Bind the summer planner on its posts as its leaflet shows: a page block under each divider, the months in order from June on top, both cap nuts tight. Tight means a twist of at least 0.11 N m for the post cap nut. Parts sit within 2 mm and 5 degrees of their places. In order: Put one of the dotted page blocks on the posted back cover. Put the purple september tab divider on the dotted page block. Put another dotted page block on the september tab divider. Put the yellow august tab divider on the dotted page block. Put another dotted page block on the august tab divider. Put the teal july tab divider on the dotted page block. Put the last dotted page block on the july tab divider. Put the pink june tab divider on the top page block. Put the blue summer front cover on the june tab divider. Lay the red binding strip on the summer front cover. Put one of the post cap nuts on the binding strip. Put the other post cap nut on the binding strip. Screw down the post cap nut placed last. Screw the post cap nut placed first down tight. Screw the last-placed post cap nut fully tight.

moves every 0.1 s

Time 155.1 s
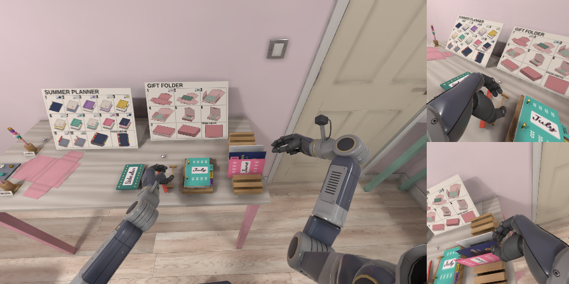C545 R561621364420559511529523593013t515533624i524561625m506561626r490541566l479539559e563628276 L454645351543564564576513436030t515476624i524431625m507430625r490460566l479461560e416628232

R510511517508486495500
R503516519508486495500
R497518518508486496500
R494517516507488497500
R494512512505492497500
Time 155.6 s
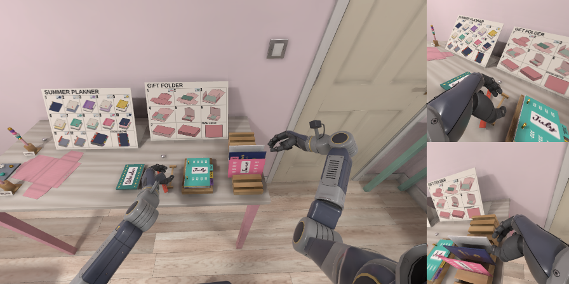C545 R562630373423564498505509599013t515533624i524561625m506561626r490541566l479539559e567623283 L454645350543564564576513436030t515476624i524431625m507430625r490460566l479461560e416628232

R496507506503496498500
hold
R500500499
R500499499500500500500
hold
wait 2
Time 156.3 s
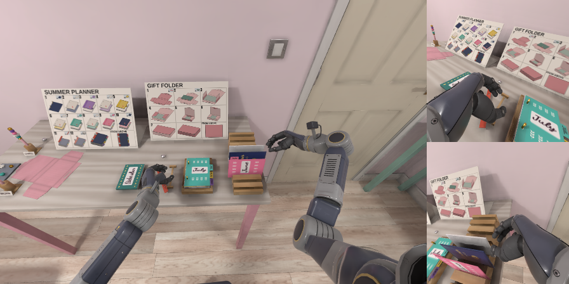C545 R561631375424564498503507600013t515533624i524561625m506561626r490541566l479539559e567622285 L454645350543564564576513436030t515476624i524431625m507430625r490460566l479461560e416628232

hold
R499499499
hold
R499499499
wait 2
R493500498
R486501498501500499500
R483501498
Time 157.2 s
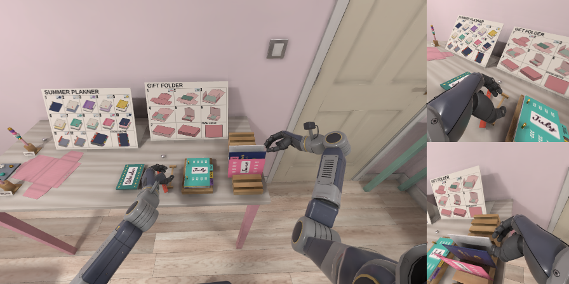C545 R558632374424565498503506600013t515533624i524561625m506561626r490541566l479539559e566624283 L454645350543564564576513436030t515476624i524431625m507430625r490460566l479461560e416628232

R484500499
R487501499
R490500499
R495499499
hold
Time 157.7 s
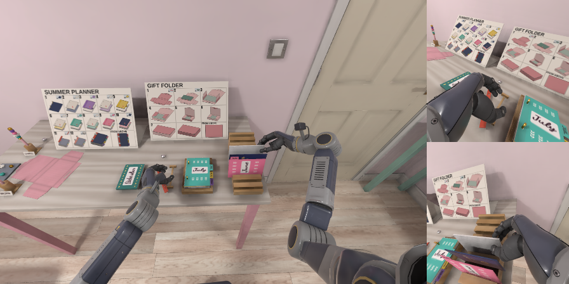C545 R552632374424565498503506600013t515533624i524561625m506561626r490541566l479539559e564625282 L455645350543564564576513436030t515476624i524431625m507430625r490460566l479461560e416628232

hold
Rt500504500i500496500m500495499
hold
Rt500504500i500496500m500495500
Rt500504500i500496500m500496500
